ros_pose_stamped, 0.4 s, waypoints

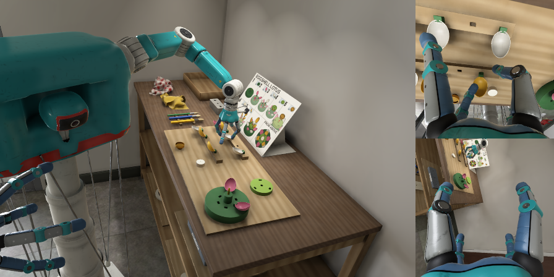R 490 -176 429, -7 97 -24, 92 15 37, 126, tips 0 -73 123, 72 0 123, 0 72 123, -72 0 123. L 155 652 118, 2 -3 -100, 90 44 0, 40, tips 0 27 123, 92 0 112, 0 -27 123, -92 0 112. Base. Camera 863 -262 769, -58 64 -51, 71 70 8
right_pose: {position: {x: 0.4903, y: -0.1761, z: 0.4285}, orientation: {x: -0.417, y: -0.669, z: -0.499, w: 0.360}}
right_gripper: {position: 0.1261}
right_thumb: {thumb_x: 0.0000, thumb_y: -0.0726, thumb_z: 0.1232}
right_index: {index_x: 0.0724, index_y: 0.0000, index_z: 0.1233}
right_middle: {middle_x: 0.0000, middle_y: 0.0724, middle_z: 0.1233}
right_ring: {ring_x: -0.0724, ring_y: 0.0000, ring_z: 0.1233}
left_pose: {position: {x: 0.1547, y: 0.6519, z: 0.1183}, orientation: {x: 0.528, y: 0.849, z: -0.010, w: 0.017}}
left_gripper: {position: 0.0398}
left_thumb: {thumb_x: 0.0000, thumb_y: 0.0265, thumb_z: 0.1229}
left_index: {index_x: 0.0922, index_y: 0.0000, index_z: 0.1121}
left_middle: {middle_x: 0.0000, middle_y: -0.0267, middle_z: 0.1226}
left_ring: {ring_x: -0.0919, ring_y: 0.0000, ring_z: 0.1123}
base: {forward: 0.0000, left: 0.0000, turn_left: 0.000}

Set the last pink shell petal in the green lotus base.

right_pose: {position: {x: 0.4900, y: -0.1758, z: 0.4290}, orientation: {x: -0.417, y: -0.669, z: -0.499, w: 0.359}}
left_pose: {position: {x: 0.1040, y: 0.7026, z: 0.1201}, orientation: {x: 0.144, y: 0.989, z: -0.006, w: 0.038}}
left_gripper: {position: 0.0399}
left_thumb: {thumb_x: 0.0000, thumb_y: 0.0259, thumb_z: 0.1230}
left_index: {index_x: 0.0960, index_y: 0.0000, index_z: 0.1082}
left_middle: {middle_x: 0.0000, middle_y: -0.0266, middle_z: 0.1227}
left_ring: {ring_x: -0.0955, ring_y: 0.0000, ring_z: 0.1089}
base: {forward: 0.0002, left: 0.0000, turn_left: 0.000}
